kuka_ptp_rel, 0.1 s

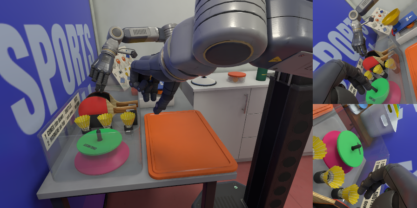R joints 26 72 -74 52 95 -57 -84, 673 -102 195, 42 -1 -91, 0 100 -1, 21, tips 15 29 125, 24 65 126, 6 65 126, -10 41 66, -21 39 60. L joints 78 66 -72 85 117 -77 -71, 476 292 281, 21 -31 -93, -30 88 -37, 23, tips 15 -28 125, 23 -66 126, 6 -67 125, -10 -40 66, -21 -39 60. Torso joints 689. Base. Camera 500 651 435, -7 -91 -40, -99 10 -3

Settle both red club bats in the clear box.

R: PTP_REL {A1 -1.03, A2 1.49, A3 -0.81, A4 -0.43, A5 -1.70, A6 -0.03, A7 8.19}
R: GRIP(10.2)
R: SET_thumb({thumb_x -0.1, thumb_y 3.1, thumb_z 0.0})
R: SET_index({index_x 0.0, index_y -3.0, index_z 0.0})
R: SET_middle({middle_x 0.0, middle_y -3.0, middle_z 0.0})
L: PTP_REL {A1 -0.02, A2 0.01, A3 0.01, A4 -0.06, A5 0.02, A6 -0.02, A7 -0.03}
L: GRIP(23.6)
